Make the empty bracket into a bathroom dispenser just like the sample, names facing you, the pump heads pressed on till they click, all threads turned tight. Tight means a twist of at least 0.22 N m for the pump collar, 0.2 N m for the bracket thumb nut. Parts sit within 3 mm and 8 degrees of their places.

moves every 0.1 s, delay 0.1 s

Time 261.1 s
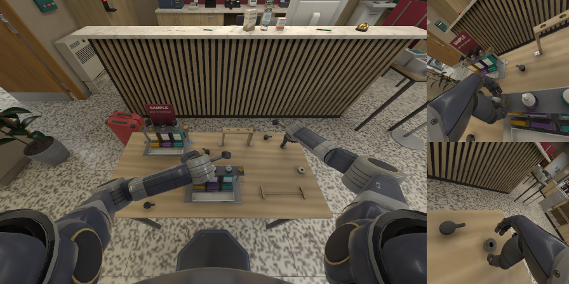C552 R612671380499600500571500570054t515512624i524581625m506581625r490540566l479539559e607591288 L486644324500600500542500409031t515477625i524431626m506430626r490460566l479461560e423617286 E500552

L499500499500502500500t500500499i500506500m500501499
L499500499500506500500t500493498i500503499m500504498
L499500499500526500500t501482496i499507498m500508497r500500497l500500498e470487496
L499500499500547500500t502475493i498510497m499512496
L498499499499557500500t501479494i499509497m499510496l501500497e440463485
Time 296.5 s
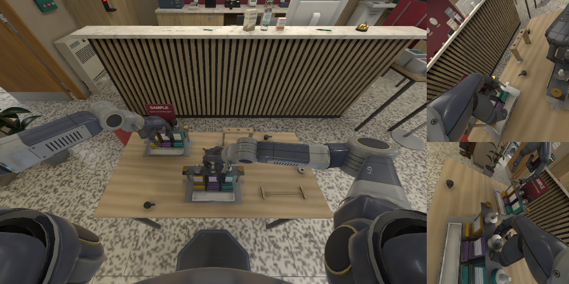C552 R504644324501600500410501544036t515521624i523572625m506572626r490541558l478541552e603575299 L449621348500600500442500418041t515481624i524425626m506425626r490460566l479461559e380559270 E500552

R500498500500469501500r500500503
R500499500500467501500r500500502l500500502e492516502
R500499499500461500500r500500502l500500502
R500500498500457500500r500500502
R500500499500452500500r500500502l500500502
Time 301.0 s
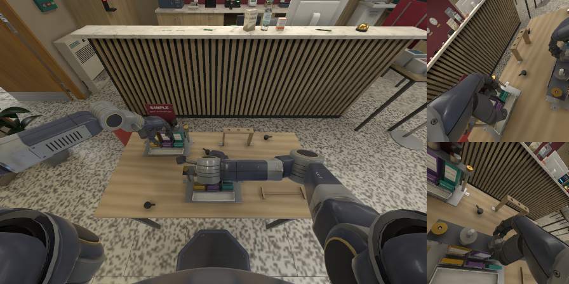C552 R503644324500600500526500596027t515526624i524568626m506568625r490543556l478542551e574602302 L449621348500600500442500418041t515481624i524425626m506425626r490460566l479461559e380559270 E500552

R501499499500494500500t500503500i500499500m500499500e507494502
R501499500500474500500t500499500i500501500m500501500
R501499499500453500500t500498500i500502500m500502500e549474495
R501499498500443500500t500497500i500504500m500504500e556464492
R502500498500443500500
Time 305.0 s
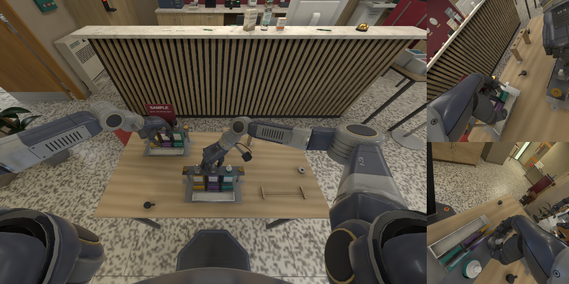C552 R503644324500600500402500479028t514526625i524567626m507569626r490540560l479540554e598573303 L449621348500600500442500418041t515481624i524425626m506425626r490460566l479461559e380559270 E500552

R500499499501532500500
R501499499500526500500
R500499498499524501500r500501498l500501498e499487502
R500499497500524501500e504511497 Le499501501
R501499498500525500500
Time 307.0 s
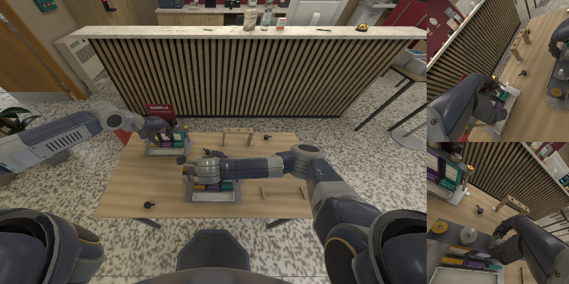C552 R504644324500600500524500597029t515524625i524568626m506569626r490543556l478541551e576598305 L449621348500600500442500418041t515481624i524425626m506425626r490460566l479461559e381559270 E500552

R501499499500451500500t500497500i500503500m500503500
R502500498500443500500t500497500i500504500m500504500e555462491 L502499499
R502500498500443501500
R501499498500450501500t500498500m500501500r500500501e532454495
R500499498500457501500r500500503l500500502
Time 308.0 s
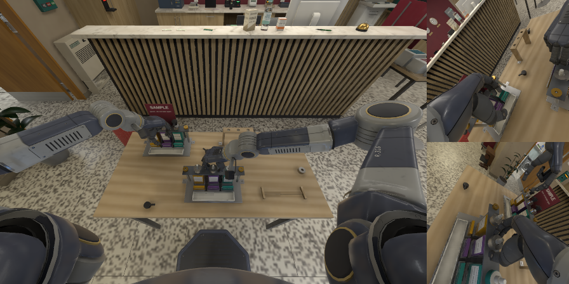C552 R504644324501600500404501529037t515521625i524572626m506573626r490541562l479539557e597557305 L449621348500600500442500418041t515481624i524425626m506425626r490460566l479461559e380559270 E500552

R500499499500477501500r500500502l500500502e508540493
R501499498500470500500r500500502l501499502e504555491
R501499499500462500500r500500501
R501500499500456500500r500499501
R500501499501449500500r500499501
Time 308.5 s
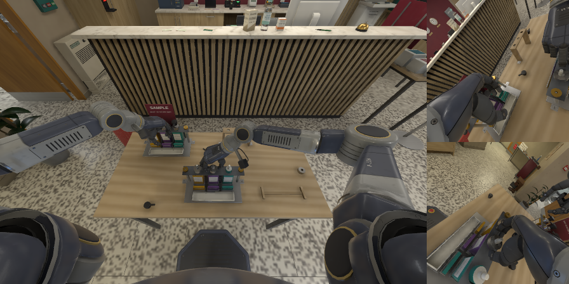C552 R503644324500600500404500472036t515521624i524572626m506572625r490541565l479539559e594579304 L449622348500600500442500418041t515481624i524425626m506425626r490460566l479461559e380559270 E500552

R500500499501444500500
R500500499500442499500e445495524
R500500499500442499500e441488522
R501499499501441499500e442482517
R501499499501447499500
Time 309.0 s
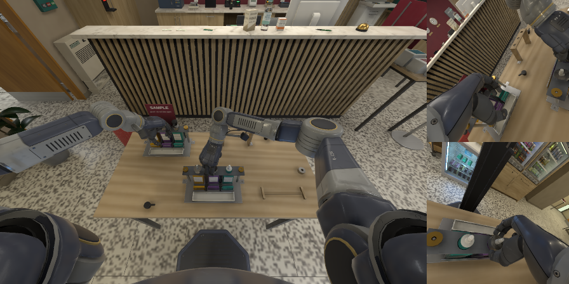C552 R503644324499600499478499402036t515521624i524572626m506572625r490540566l479539559e567576315 L449622348500600500442500418041t515481624i524425626m506425626r490460566l479461559e380559270 E500552

R501499500501469499500
R502499500501490499500
hold
hold
hold
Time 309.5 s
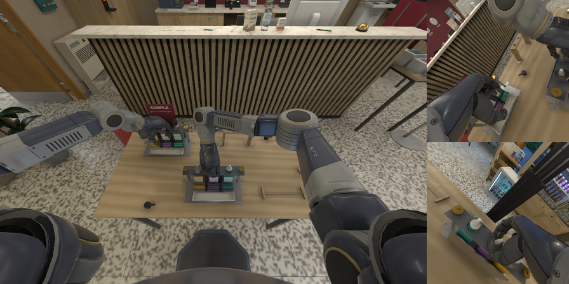C552 R504644324500600500517500401036t515521624i524572626m506572625r490540566l479539559e560574316 L449621348500600500442500418041t515481624i524425626m506425626r490460566l479461559e380559270 E500552

R500500499t500501500i500498499
Rt500505500i500493499m500496500
R501500499500501500500i500494500
R501500499500502500500t500505500m500496500
R501500499500503500500t500501500i499500500m500501500
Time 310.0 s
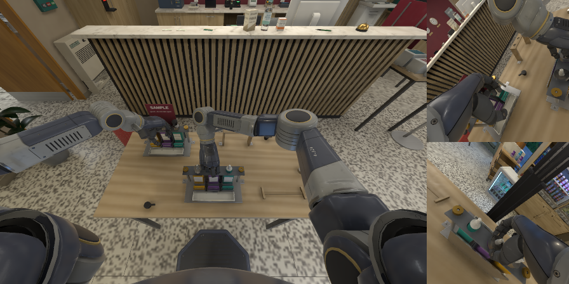C552 R504644324500600500516500401031t515523625i524568626m506570625r490540566l479539559e560575316 L449621348500600500442500418041t515481624i524425626m506425626r490460566l479461559e381559270 E500552

R501500499500503501500t501514497i499494498m500495498r500500499l500500499e501496501
R501500499500506501500t502526492i498488496m500489496r500500497l500500497e505497500
R501500499500525500500t504534487i498483494m499484494l501500497
R501500499500547500500r500500497e542510492
R501500499501556500500i497482494m499484494r500500497l501501497
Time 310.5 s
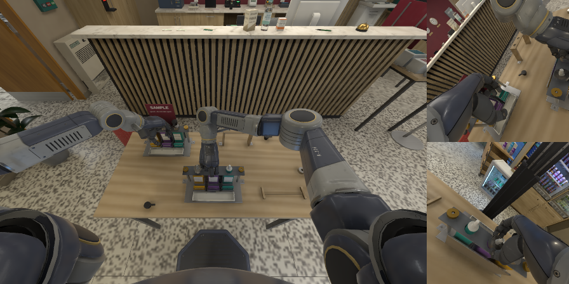C552 R504645324500600500486500401027t515526624i524568625m506569625r490540563l479539557e571576314 L449621348500600500442500418041t515481624i524425626m506425626r490460566l479461559e381559270 E500552

R501499499501557500500e555507482
R501499499500558501500r500500497e553502479
R500499499500557501500r500501497l500500498
R500499499500549501500e535491482
R500499499500541501500
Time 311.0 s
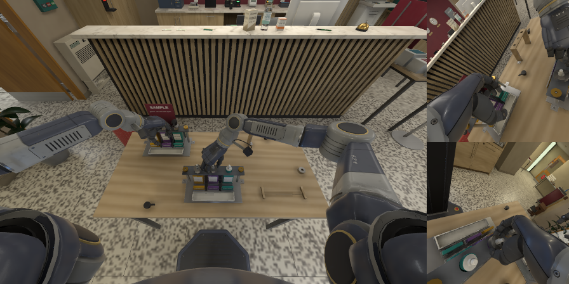C552 R503644324500600500406500465027t515526624i524567625m505568625r490541559l479540553e596575304 L449621348500600500442500418041t515481624i524425626m506425626r490460566l479461559e380559270 E500552

R500499500500537500500r500501498l500501498e513469497
R500499499500533500500t503530489i498483495m500485495
R501499499500528500500t502523493i498487497m500489497r500501498e500475502
R500499498500526501500l500501499e503497498
R500500498500526501500m500488496r499501499
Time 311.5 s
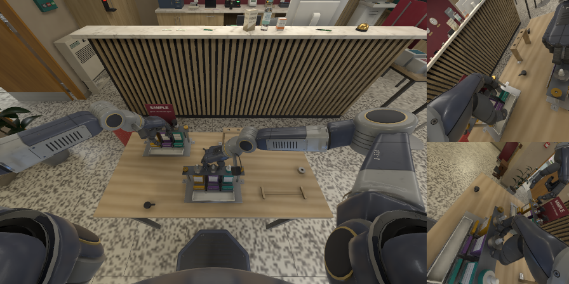C552 R504645324501600500404501527027t515526624i524568625m505569625r490542556l478541551e600564303 L449622348500600500442500418041t515481624i524425626m506425626r490460566l479461559e381559270 E500552

R501500498500529500500
R500500499500535499500
R500500501500540500500t504527491i498485496m500487495r500501500e491546495
R501499501500546500500t505530489i498484495m500485494
R501499500500553499500t505533487i497482494m500484493e462544507
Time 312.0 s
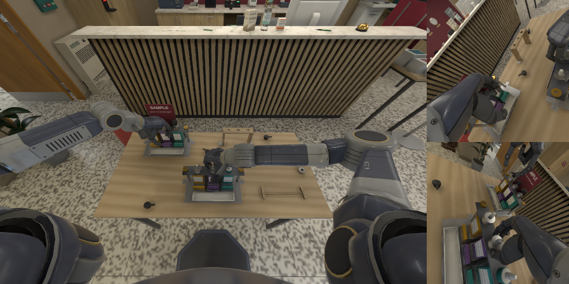C552 R503645324499600499439500579027t514526624i524567626m505568625r490543556l478541551e597585300 L449621348500600500442500418041t515481624i524425626m506425626r490460566l479461559e380559270 E500552

R500500500500557499500
R500500500500558499500e440535509
R501499498500543498500
R502499498500520498500
R502500499500505499500
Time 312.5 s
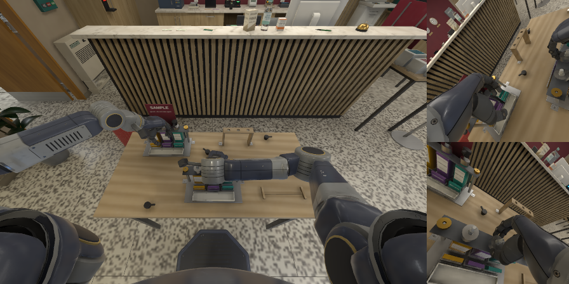C552 R503645324499600500524500597027t513526624i524567625m506568625r490543556l478541551e575600303 L449621348500600500442500418041t515481624i524425626m506425626r490460566l479461559e381559270 E500552

hold
hold
hold
R501499499t505524492i498488496m500489496
R501499499500495500500t502507499i500496499m500497499
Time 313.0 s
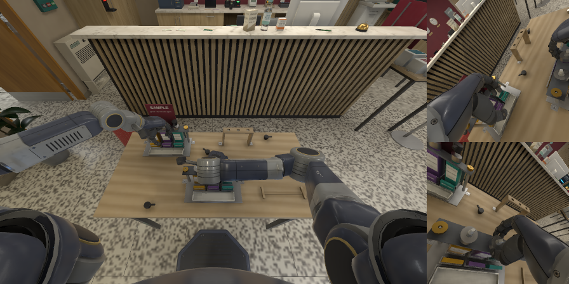C552 R503645324500600500526500597027t513526624i524567625m506568625r490543556l478541551e575600303 L449621348500600500442500418041t515481624i524425626m506425626r490460566l479461559e380559270 E500552

R501499499500478500500t500499500i500501500m500501500e523487500
R501499499500461500500t499498500i500502500m500502500
R502499498500453500500t499497499i500503500m500503500e548471494
R502499498500451501500t499497499i500504500m500504500
R501500498500451501500t499497500i500504500m500503500e539460493
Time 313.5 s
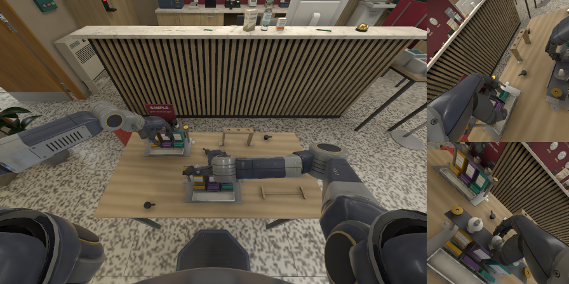C552 R503645324501600500467500594034t514522624i524570625m506571625r490543556l478541551e594588301 L449621348500600500442500418041t515481624i524425626m506425626r490460566l479461559e380559270 E500552

R500500498500453501500t500497500i500502500m500499500r500499501l500499501
R500499499500460501500t501499500m500499500r500500503
R501498500500468501500t501501500r500499504l500499504
R501498499500472501500t501502500m501500500r500497505l501499504
R500499499500473501500r500498506l501499506
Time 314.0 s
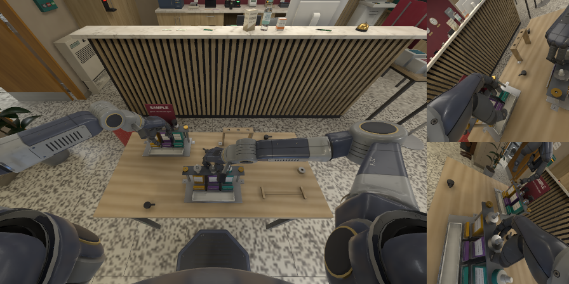C552 R504645324501600500411501546038t514520624i524573625m506572625r490542559l478540553e600565303 L449621348500600500442500418041t515481624i524425626m506425626r490460566l479461559e380559270 E500552

R500499501500475501500
R500499501500477501500r500501503l500500504e503519497
R500499499500477500500t501500500r500500502e507542492
R501499498500480500500e503538493
hold
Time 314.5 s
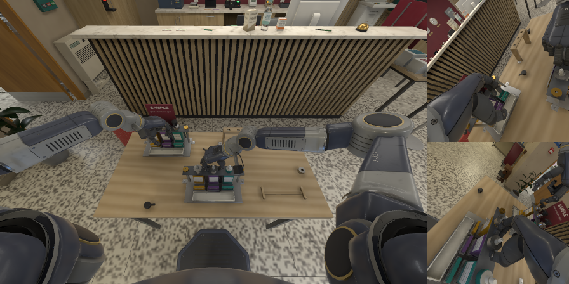C552 R503645324500600500400500502036t515521624i524573625m507572625r490541565l478539559e600572302 L449621348500600500442500418041t515481624i524425626m506425626r490460566l479461559e380559270 E500552

hold
hold
hold
Rt500502500i500496500m500497500
R500500499500501501500t500504500i500495500m500495500
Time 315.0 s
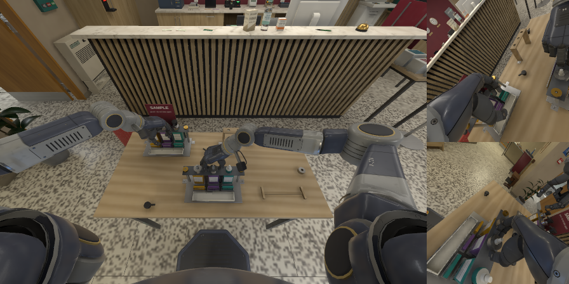C552 R504645324500600500400500497036t515521624i524573625m507572625r490540566l478540559e600573302 L449622348500600500442500418041t515481624i524425626m506425626r490460566l479461559e380559270 E500552

R500499499500502501500i500495500
R501499498500503500500t500501500i500494500m500495500
Rt500505499i499497499m500497499
R500500499500504500500t502519496i498492498m499492497r500500498l501500498
R501500499500514500500t503532490i498487496m499488495r500500497
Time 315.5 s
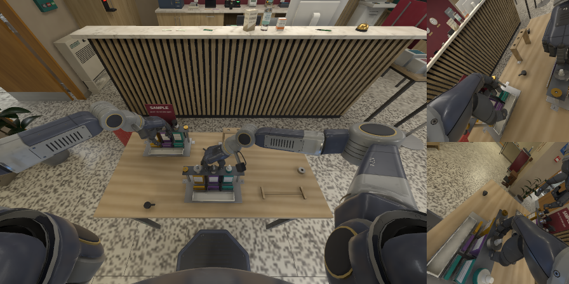C552 R503645324500600500400500501030t515522624i524567625m507568625r490540566l478540559e600573302 L449622348500600500442500418041t515481624i524425626m506425626r490460566l479461559e380559270 E500552

R501500499500523499500t504534488i498485495m499486494l501500497
R501500498500527500500t505533487i498482494m500483493r500500497e502499498
R500499499500524501500t507532488r500500497l501500498e506519492
R501499500500514500500t509532488l501500498
R501499500r500500497l500500498
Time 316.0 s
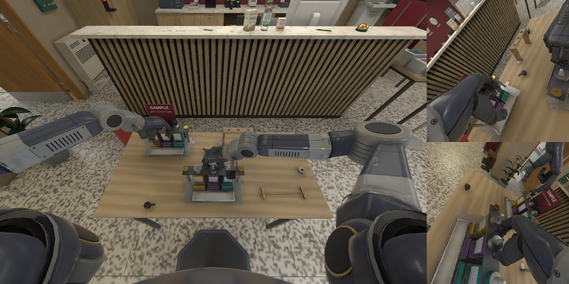C552 R503645324499600499408500539026t509526624i525566625m507568625r490540561l479540556e602573300 L449621348500600500442500418041t515481624i524425626m506425626r490460566l479461559e380559270 E500552

Rt512533488i496484495m498482493l500500498
hold
R501499499500506500500t513533487r500501498l500501498e502514495
R501499499500521500500e501537488
R501499500500530500500
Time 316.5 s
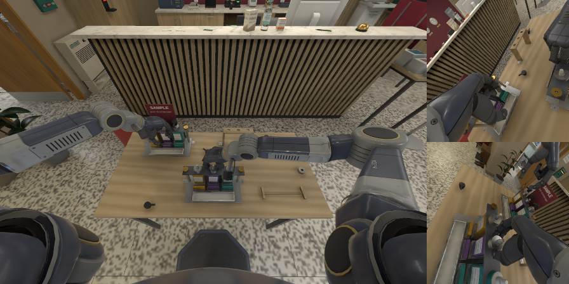C552 R503645324500600499412500547026t510526624i524566625m506568625r490541558l479540553e603581297 L449622348500600500442500418041t515481624i524425626m506425626r490460566l479461559e380559270 E500552

R501499500501521500500t514533487r500501498l500501499
Rt517534487l500501499
hold
Rt520534487m499481492r499502499
Rt514525493i498489497m499486495r500501500
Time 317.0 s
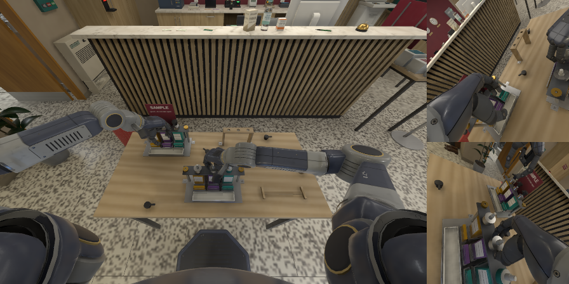C552 R503645324499600500425499566026t507526624i525565625m507568625r490543556l478542551e602587296 L449621348500600500442500418041t515481624i524425626m506425626r490460566l479461559e380559270 E500552

R502498500t504507499i499497499m500496499
Rt500499500i500501500m500501500r500499500
R501498500t500498500i499502500m500502500r500499500
R501496500t500497500i499503500m500503500
R501491499t501496500i499504500m500504500r500500501l500500501
R501485498t505493500i499508500m499505500r500498503l500500503
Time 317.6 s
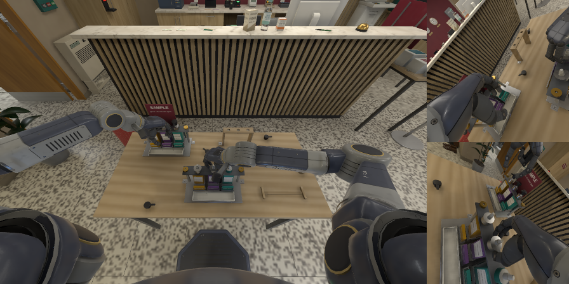C552 R503643324500600500426500567034t507522624i524569625m507572626r490542556l478542551e602586296 L449621348500600500442500418041t515481624i524425626m506425626r490460566l479461559e380559270 E500552

R500477498t506496501i499506500m499503500r500499506l500499504
R500472499t506498501l501498505
R500477499r500500503l501498504
R500484499t502501500r500500502l500500502
R501491499r500500502l500500502
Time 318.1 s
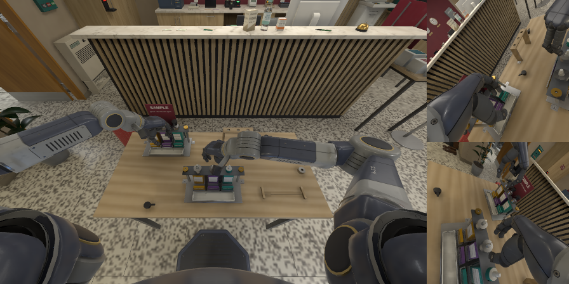C552 R503631324500600500426500567042t514518625i523575625m506575626r490540562l479540557e602580298 L449621348500600500442500418041t515481624i524425626m506425626r490460566l479461559e380559270 E500552

R501495499t501501500
Rr500500502
Rr500500502
Rl500499501
hold
R504500499500501500500t500495500i500504500m500504500e502497499 L503500500500501500500t500504500i500496500m501497500
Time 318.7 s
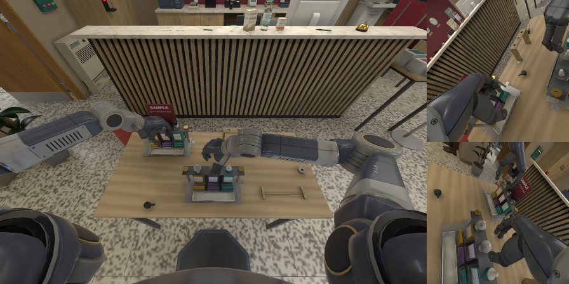C552 R503630324500600500426500567041t515519625i523575625m506575626r490540566l478539559e602580298 L449621348500600500442500418041t515481624i524425626m506425626r490460566l479461559e380559270 E500552

R515500501500505500500t500494500i500506500m500506500e511497492 L513502504500505500500
R530500503500510500500e521499481 L525505510500510500500i500497500
R546501504500515500500e532501468 L538510516500516501500
R558502506500518500500e535501458 L548516520500520501500
R562503507500520500500e534500453 L551521520500521500500
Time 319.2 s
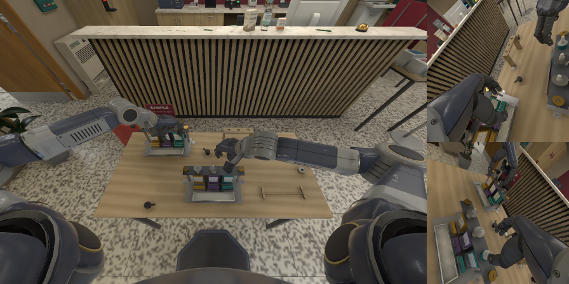C552 R523631327500600500442500581053t514513625i523581625m506581626r490540566l478539560e615579285 L465626355500600500425499434048t515485624i524422626m507422626r490460566l479461559e389565286 E500552

R563504506500520500500e529497451 L549526520501521500500
R562505506500520500500 L545532519501520500500
R562506506500520499500 L540537517501518499500
R561507506500520499500e513499456 L535543515501516499500e542531523
R561508507500520500500e509498461 L529548512501513500500e542529518
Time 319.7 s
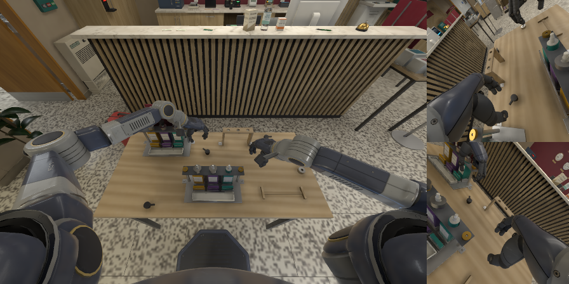C552 R557634330500600500477500597053t514513625i523581625m506581626r490540566l478539560e627579257 L488646365500600500406500466048t515485624i524422626m507422626r490460566l479461559e410581304 E500552

R562510507500520500500e505500465 L520550508501509500500e537530510
R561512507500520499500e502502471 L512547505501505500500e530528503
R560514506500520499500e500505477 L505536502501503500500e521520500
R559516506500519500500e498507482 L501523500
R558519506500519500500e497510487 L499511500
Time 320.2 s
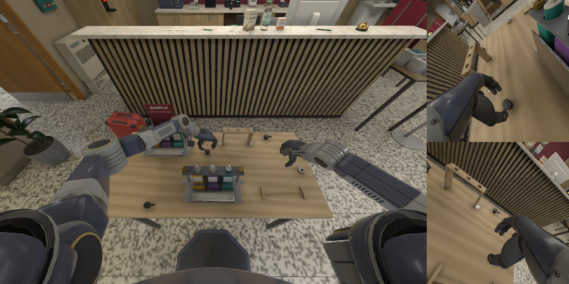C552 R591641334499600500515500599053t514513625i523581625m506581626r490540566l478539560e627580240 L495668368500600500403500476048t515485624i524422626m507422626r490460566l479461559e424593306 E500552

R556523506500519499500e496512493 L499504500
R554528506500518499500e495515498
R549534506500516499500e494518501 L499499499
R540541504500513500500
R529543503501510500500
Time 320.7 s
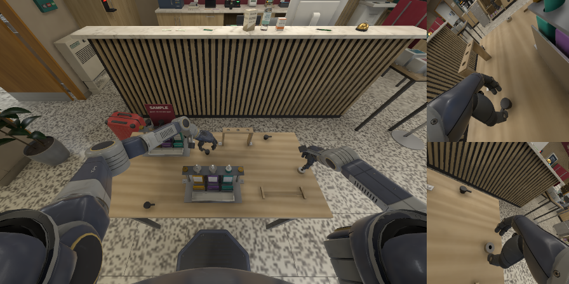C552 R620659338499600499546501589053t514513625i523581625m506581626r490540566l478539560e624589238 L495669368500600500403500475048t515485624i524422626m507422626r490460566l479461559e425594306 E500552

R516535501501506499500
R504523500
R499511500
R499504500
hold
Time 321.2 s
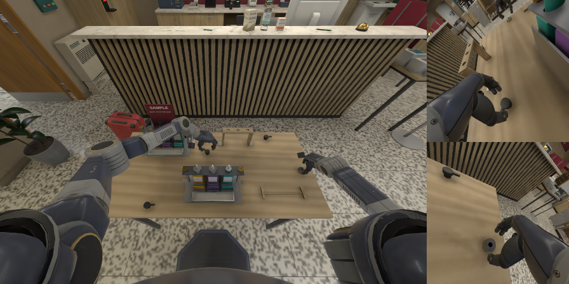C552 R624671338500600500550500586053t514513625i523581625m506581626r490540566l478539560e621596240 L495669368500600500403500475048t515485624i524422626m507422626r490460566l479461559e425594306 E500552

hold
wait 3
R497498499 L498499499
Re501498503
hold
hold
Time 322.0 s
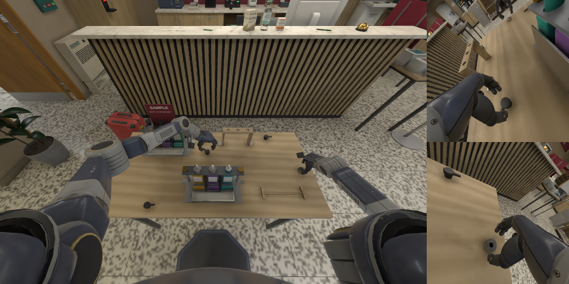C552 R624671338500600500550500587053t514513625i523581625m506581626r490540566l478539560e621596240 L495669368500600500403500475048t515485624i524422626m507422626r490460566l479461559e425594306 E500552

R499501499t501502500i500499500m500498500
R498507498t501507500i500495500m500494500
R497513498
R498514499t500505500i500495500m500494500
R498512499t500504500i500495500m500494500
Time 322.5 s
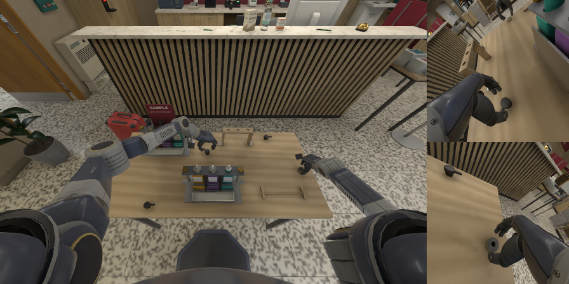C552 R623675338500600500550500587042t515519625i523577625m506576626r490540566l478539560e620599240 L495669368500600500403500475048t515485624i524422626m507422626r490460566l479461559e425594306 E500552

R499507499t500504500i500495500m500494500
R499503499t500504500i500495500m500494500
R499500499t500505500i500495500m500494500
Rt499500500i500495500m500499499
Ri500495500
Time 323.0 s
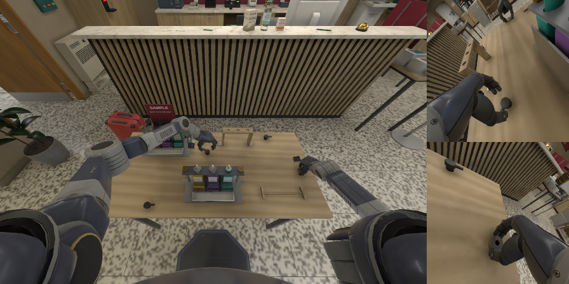C552 R623678338500600500550500587031t515523625i523569625m506569626r490540566l478539560e619600240 L495669368500600500403500475048t515485624i524422626m507422626r490460566l479461559e425594306 E500552

Ri500495500
Rt500503500i500499500m500499500
Rt501510498i500498499m500496499r500500499l501500499
Rt502516496i499496498m500494498r500500497l501501497
Rt502518496i499493498m500492498
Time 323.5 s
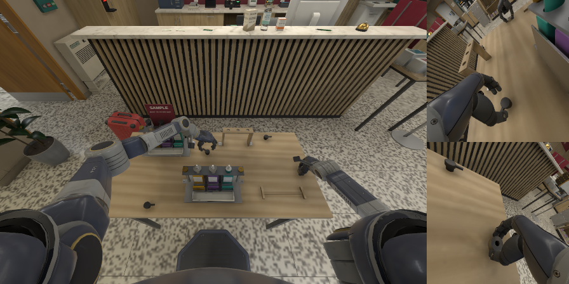C552 R623678338500600500550500587030t515523625i524567625m506569625r490540565l479539559e619600240 L495669368500600500403500475048t515485624i524422626m507422626r490460566l479461559e425594306 E500552

Rt501512497i499494498m500493498r500500497
Rr500500497l501500498
R499497499l500500498
R498487499i499494499r500500497l500500498
R496474499500498500500r500500497l500500498e509484499
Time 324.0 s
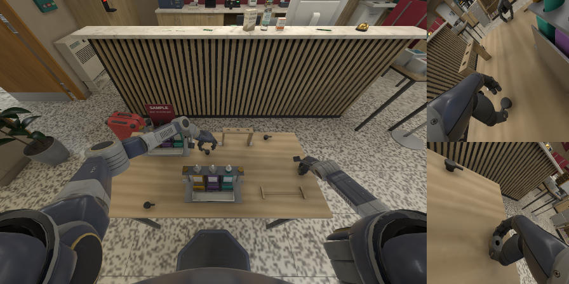C552 R623677338500600500550500587029t515524624i524566625m506569625r491540561l479540555e619599240 L495669368500600500403500475048t515485624i524422626m507422626r490460566l479461559e425594306 E500552

R488461497500492500500e514474497
R479452495500487500500r499501497l500501498e516467494
R469451494500481500500t501513497l500501498e515463496
R461455493500476500500t501515497i499493498m500492497e513460499
R455460493500472500500t501517496i499492498m500491497r500501499l500501499
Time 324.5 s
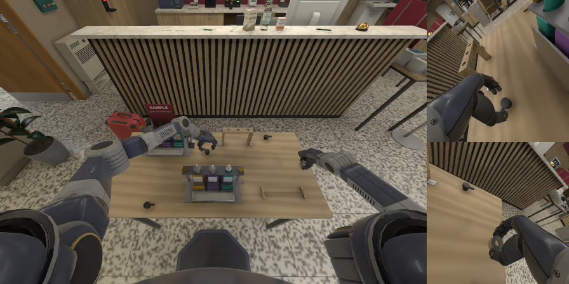C552 R612655336500600500528500596029t515524624i524567625m506569625r490541557l478541552e627581237 L495669368500600500403500475048t515485624i524422626m507422626r490460566l479461559e425594306 E500552

R451464493500469500500r500502499l500501499
R448468492500467500500
R446471492500466501500i499492498
R444475492500465501500
R443477492500464500500
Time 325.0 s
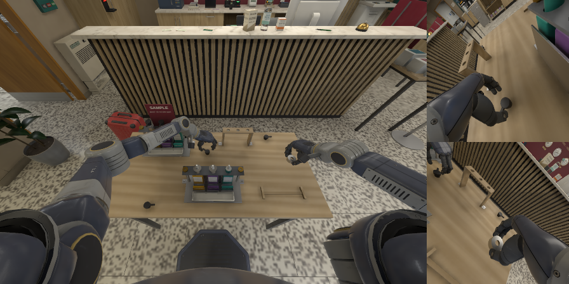C552 R585637332500600500469500595028t515524624i524566625m506568625r490543556l478542551e630563243 L495669368500600500403500475048t515485624i524422626m507422626r490460566l479461559e425594306 E500552

R442480492500464500500
R441483491500463501500
R440486491500462501500e494509540
R441488491500463501500e488507549
R440492491500463500500e483510554
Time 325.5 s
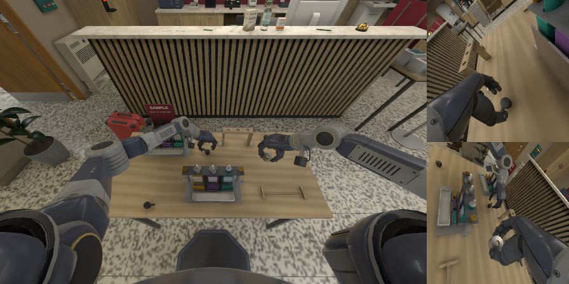C552 R553628328500600500415500552028t515524624i524566625m506568625r490543556l478542551e627564262 L495669368500600500403500475048t515485624i524422626m507422626r490460566l479461559e425594306 E500552

R440496491500463500500e475515558
R443502491500464501500e470515556
R450508492500468501500e466516550
R466512494500479500500e473514534
R482513496500489500500e484509518
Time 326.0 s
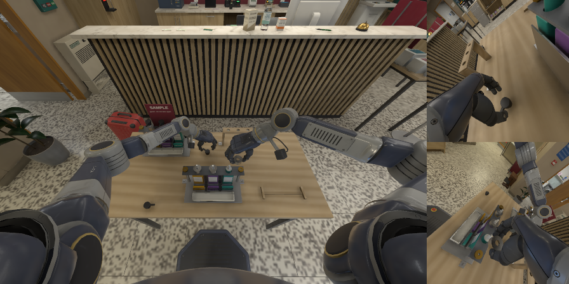C552 R524629324500600500401500489028t515524624i524566625m506568625r490543556l478542551e613572289 L495669368500600500403500475048t515485624i524422626m507422626r490460566l479461559e425594305 E500552

R493510497
R498505498500499501500t501512498i499494499m500493498 L500499498
R500501499
hold
Rt501513497i499495498
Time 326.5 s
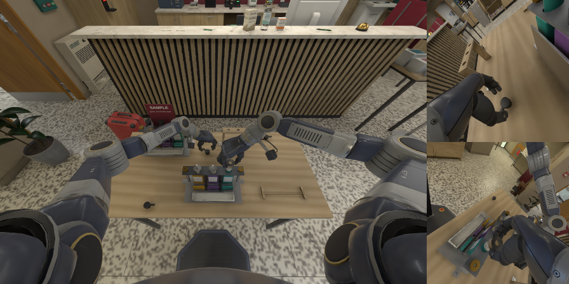C552 R521632323499600500402499483029t515523625i524566626m507568625r490543556l478542551e611573291 L495669368500600500403500475048t515485624i524422626m507422626r490460566l479461559e424594306 E500552

hold
hold
hold
R501500499
R501500498
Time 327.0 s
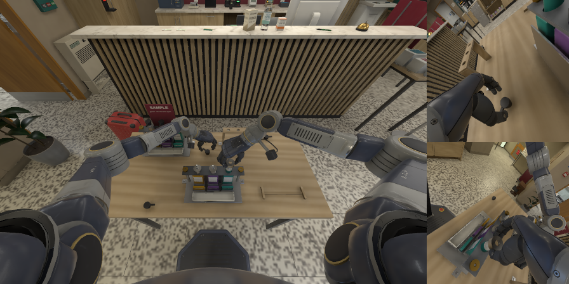C552 R521632324499600500401499483029t515524625i524566625m507568625r490543556l478542551e611573290 L495669368500600500403500475048t515485624i524422626m507422626r490460566l479461559e425594306 E500552

hold
hold
hold
R498505498502500500500
R498511498503500500500
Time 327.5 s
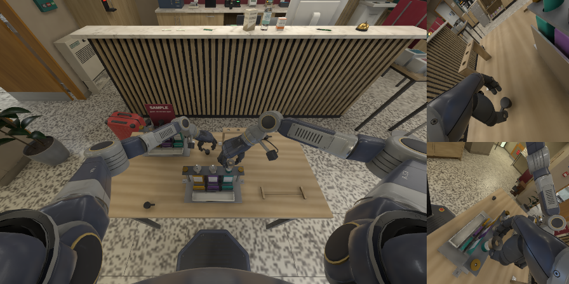C552 R521634323499600501401500483029t515524625i524566625m507568625r490543556l478542551e612574290 L495669368500600500403500475048t515485624i524422626m507422626r490460566l479461559e425594306 E500552

R499513498
R499513498
R499512499
R500511499501498500500
R500507499501491500500
